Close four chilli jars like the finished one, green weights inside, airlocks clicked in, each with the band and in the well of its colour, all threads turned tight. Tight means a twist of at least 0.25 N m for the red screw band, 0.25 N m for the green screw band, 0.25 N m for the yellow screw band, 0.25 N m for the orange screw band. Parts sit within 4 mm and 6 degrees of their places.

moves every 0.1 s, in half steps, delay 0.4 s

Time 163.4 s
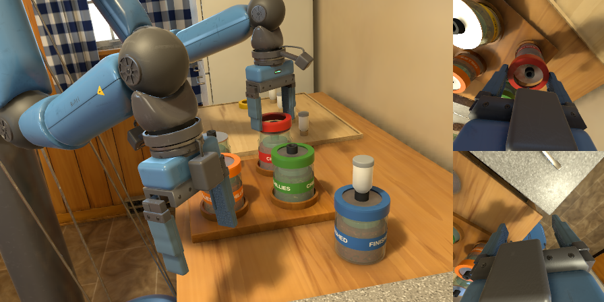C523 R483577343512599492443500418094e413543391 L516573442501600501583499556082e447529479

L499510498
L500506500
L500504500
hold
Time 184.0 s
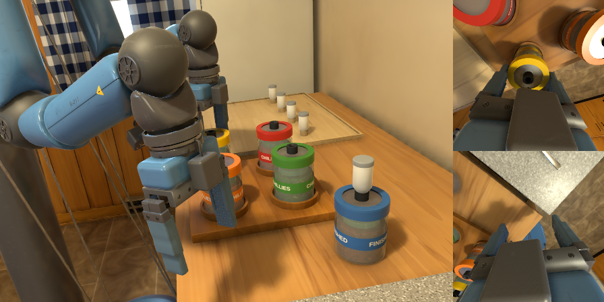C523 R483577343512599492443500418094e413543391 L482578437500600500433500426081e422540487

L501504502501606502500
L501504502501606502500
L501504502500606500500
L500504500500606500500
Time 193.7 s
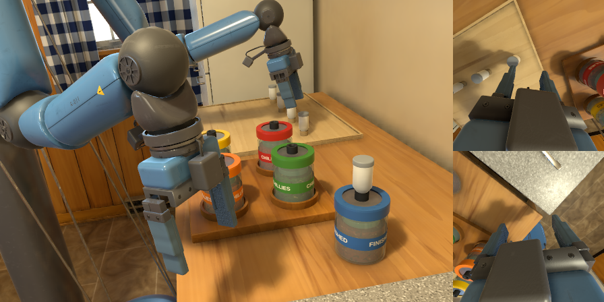C523 R483577344512599492443500418094e413543391 L539577491524597497467505406053e446533499

hold
hold
hold
L498518501
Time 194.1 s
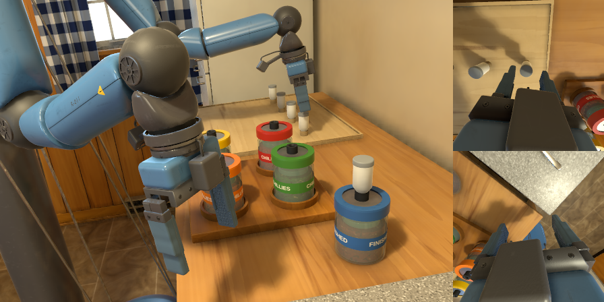C523 R483577344512599492443500418094e413543391 L544583496516599499494500400053e454528500

L501538502499498498500
L501548502
L501548502499498498500
L501542502
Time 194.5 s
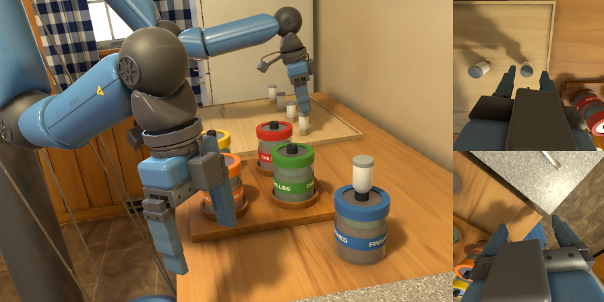C523 R483577343512599492443500418094e413543391 L543585496517599499494500400053e454528500

L500532500
L498516501
L500504500
hold
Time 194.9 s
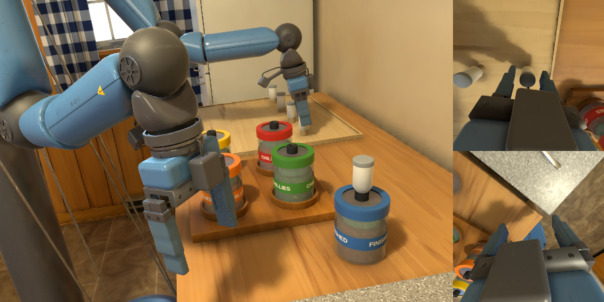C523 R483577344512599492443500418094e413543391 L544595497518598499496500400053e454528500

L500498500500500500466
hold
hold
hold
hold
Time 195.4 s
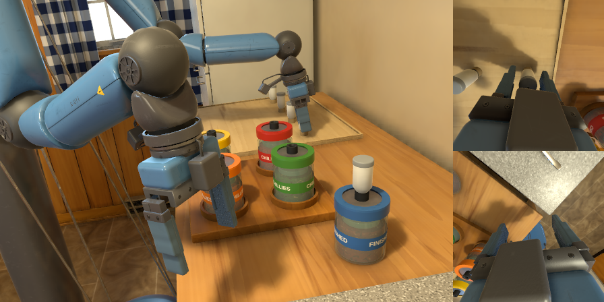C523 R483577343512599492443500418094e413543391 L544597497518598499496500400053e454528500

hold
L500496500
L499478498
L498456494
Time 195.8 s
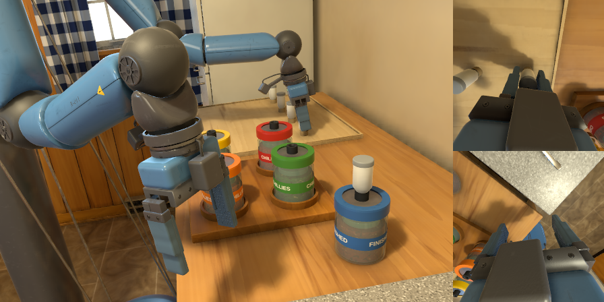C523 R483577343512599492443500418094e413543391 L544597497518598499496500400029e454528500

L494432483500504500500
L490420470501506502500
L486422450501510502500
L484434432500514500500
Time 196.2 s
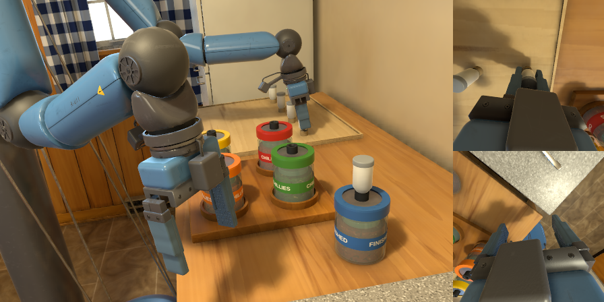C523 R483577344512599492443500418094e413543391 L544594496518598499496500400028e453528500

L482454418500518500500
L479470408500518500500
L478480404500518500500
L476484405500520500500
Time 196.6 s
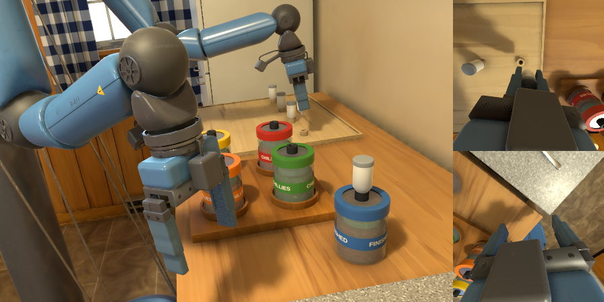C523 R483577344512599492443500418094e413543391 L541577488518598498490500401028e452529496

L476484405500520500500
L476484405498520501500
L478484404498520501500
L478486404500520500500
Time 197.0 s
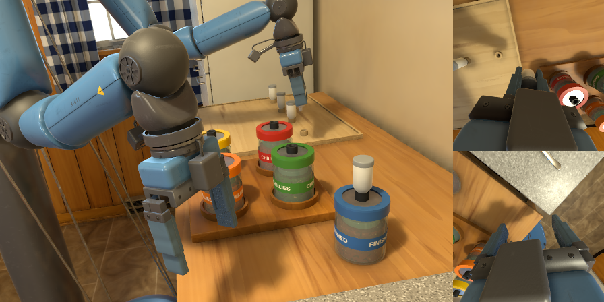C523 R483577343512599492443500418094e413543391 L536571467517598496476501403028e450529489

L476486405500520500500
L476484405500520500500
L476484405500520500500
L478484406498520501500
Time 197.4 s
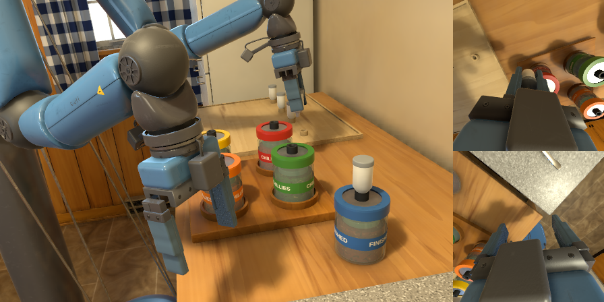C523 R483577344512599492443500418094e413543391 L531567446516598494461501408028e450527480

L477490409498518501500
L479496414500516500500
L484504436500514500500
L490510461498510501500
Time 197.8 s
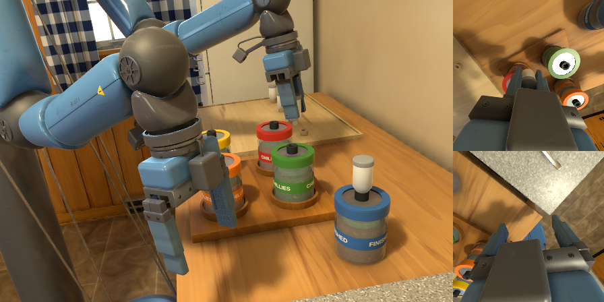C523 R483577343512599492443500418094e413543391 L526564424515598492447501415028e451523470

L494508483
hold
hold
hold
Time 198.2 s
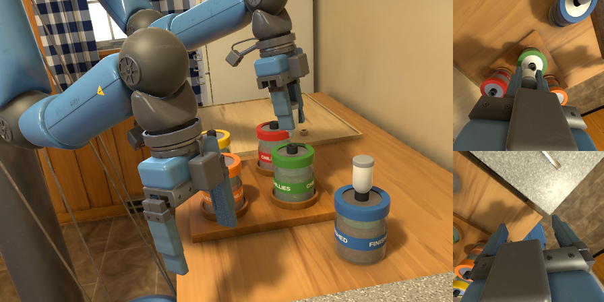C523 R483577343512599492443500418094e413543391 L522564408514599490438501422028e452519463

L503508501
L507514502
L507516502
L503516501
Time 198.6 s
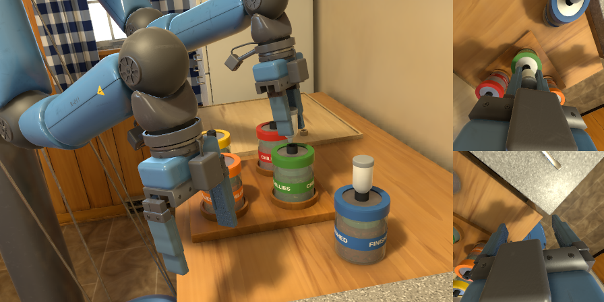C523 R483577344512599492443500418094e413543391 L521565407514598489437500422028e452519463

L500514500
L501512502
L500506500
hold
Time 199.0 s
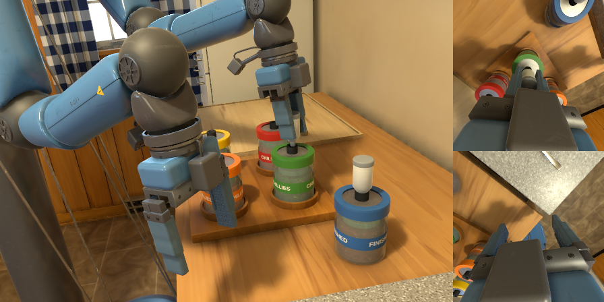C523 R483577343512599492443500418094e413543391 L522568407513598489437500422028e452518463

hold
L501510502
L499516503
L499522503
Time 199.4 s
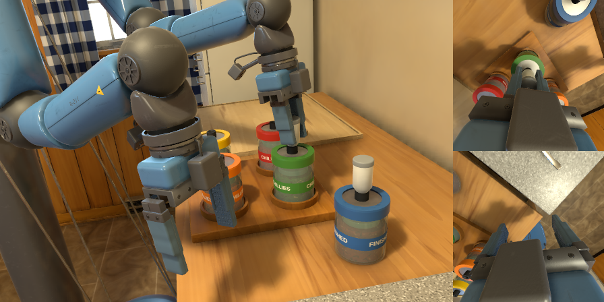C523 R483577344512599492443500418094e413543391 L522569407514598489437500422028e452518463

L499528503
L499532503
L499536504
L499538504
hold
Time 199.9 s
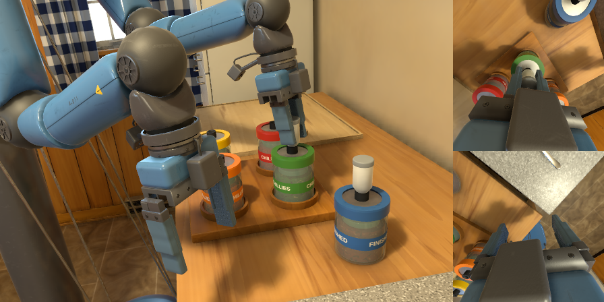C523 R483576344512599492443500418094e413543391 L522570407515598488437500422028e452519463

hold
L499520503
L501506502503500503517
L501502502
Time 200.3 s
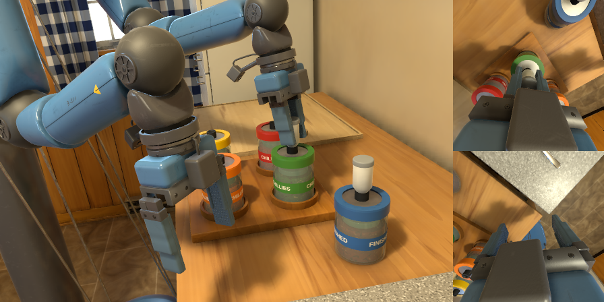C523 R482576344512599492443500418094e413543391 L522570407515598488437500422028e452519463

hold
hold
hold
hold
